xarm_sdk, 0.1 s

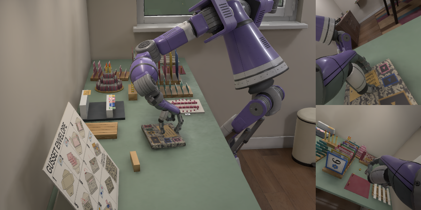R 394 -279 282, 2 14 -99, 81 58 10, 0, tips 33 78 94, 29 110 121, 5 40 64, -10 38 59. L 10 585 40, 3 3 -100, 54 84 4, 43, tips 15 -18 124, 24 -75 126, 6 -76 125, -10 -40 66. Base. Camera -805 1774 730, 55 -75 -37, -81 -59 -1
right.set_servo_cartesian([394.4, -278.8, 282.4, 174.1, -5.9, 126.3])
right.set_gripper_position(0)
right.move_thumb(33.0, 78.4, 94.2)
right.move_index(28.6, 109.9, 121.2)
right.move_middle(5.2, 39.7, 64.3)
right.move_ring(-9.7, 38.0, 59.0)
left.set_servo_cartesian([10.3, 584.8, 40.3, 177.6, 0.2, 147.5])
left.set_gripper_position(377)
left.move_thumb(15.0, -18.1, 124.4)
left.move_index(24.2, -75.5, 125.5)
left.move_middle(6.4, -75.7, 125.3)
left.move_ring(-9.9, -40.1, 65.9)
base.move(0.0, 0.0, 0.0)

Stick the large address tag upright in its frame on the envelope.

right.set_servo_cartesian([394.4, -278.9, 282.4, 174.1, -5.8, 126.3])
right.move_thumb(33.0, 78.4, 95.0)
right.move_index(28.6, 110.6, 121.0)
right.move_middle(5.2, 39.7, 64.2)
right.move_ring(-9.7, 38.0, 59.1)
left.set_servo_cartesian([10.1, 583.9, 38.3, 177.7, 0.1, 147.2])
left.move_thumb(15.1, -18.2, 124.4)
left.move_index(24.1, -74.8, 125.5)
left.move_middle(6.4, -75.2, 125.2)
left.move_ring(-9.9, -40.1, 66.0)
base.move(0.1, 0.1, 0.0)
